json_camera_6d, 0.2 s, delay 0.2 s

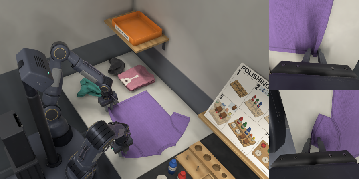R -65 349 1600, 2 68 74, 83 -42 36, 23. L -158 121 1819, 2 68 73, -83 42 -37, 23. Base. Camera 1404, 3 -70 -72
{"right": {"position": [-0.065, 0.349, 1.600], "rotation": [-0.557, -0.604, 0.570, 0.830, -0.421, 0.365], "gripper": 0.023}, "left": {"position": [-0.158, 0.121, 1.819], "rotation": [0.554, 0.605, -0.571, -0.832, 0.416, -0.366], "gripper": 0.023}, "base": [0.000, 0.000, 0.000]}

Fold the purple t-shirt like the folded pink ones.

{"right": {"position": [-0.060, 0.348, 1.604], "rotation": [-0.557, -0.604, 0.570, 0.831, -0.420, 0.365], "gripper": 0.009}, "left": {"position": [-0.153, 0.120, 1.822], "rotation": [0.554, 0.605, -0.571, -0.832, 0.417, -0.366], "gripper": 0.008}, "base": [0.000, 0.000, -0.001]}
